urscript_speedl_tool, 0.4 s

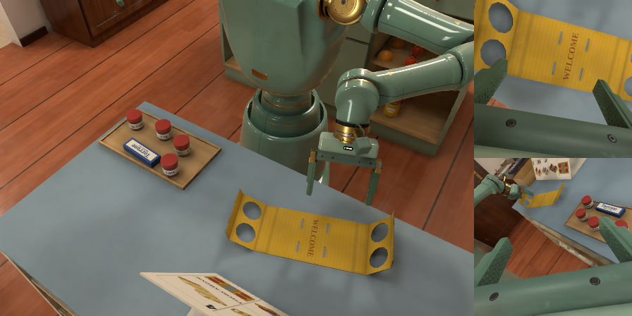R -269 475 1028, 39 34 -85, -89 36 -27, 110. L 182 684 515, -12 88 -46, -97 0 25, 109. Base. Camera 1568, -3 74 67, 100 4 0

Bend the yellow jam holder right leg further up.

speedl(in_tool([0.000, 0.000, 0.000, 0.00, 0.00, 0.00]), a=5) # right
rq_move(0) # right
speedl(in_tool([0.037, 0.191, 0.047, -0.04, -0.58, 0.01]), a=5) # left
rq_move(2) # left
set_base([0.000, 0.000, 0.000])
